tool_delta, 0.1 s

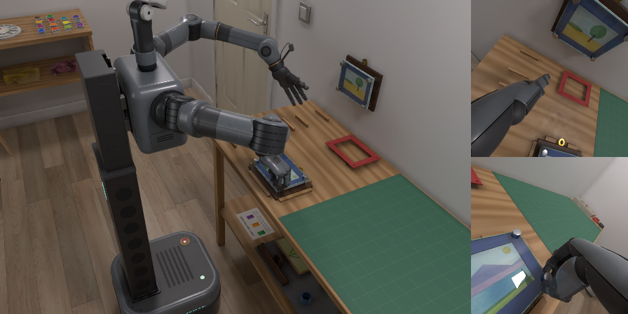R 162 1011 1141, 0 100 1, 76 0 -64, 11, tips 16 32 123, 25 61 125, 6 58 124, -13 41 61. L 248 839 1468, 29 50 -82, -45 -68 -57, 27, tips 58 -103 74, 33 -140 101, 6 -153 101, -22 -144 97. Base. Camera 1867, 0 61 79, 100 0 0

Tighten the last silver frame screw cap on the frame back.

R501500500500500553489t503515495i499492498m500493497r500501497 L500500500500500500499t500500500i501497496m500501501r500500500 B500500500
